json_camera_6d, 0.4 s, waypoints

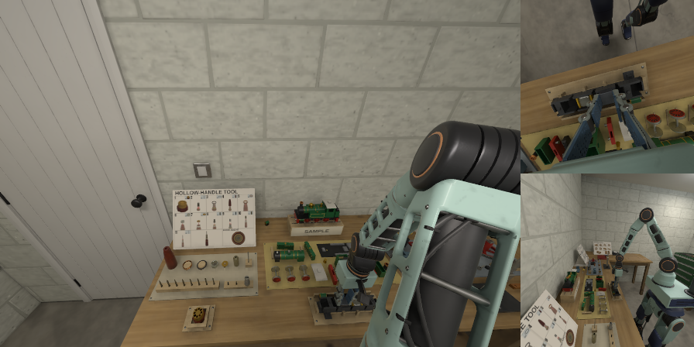R 299 448 620, 0 87 48, -100 3 -4, 26. Base. Camera 759, 0 -88 -48
{"arm": {"position": [0.299, 0.448, 0.620], "rotation": [0.047, 0.484, -0.874, -0.999, 0.026, -0.039], "gripper": 0.026}, "base": [0.000, 0.000, 0.000]}

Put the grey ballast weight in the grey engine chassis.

{"arm": {"position": [0.299, 0.457, 0.625], "rotation": [0.046, 0.485, -0.874, -0.999, 0.026, -0.038], "gripper": 0.015}, "base": [0.000, 0.000, 0.000]}
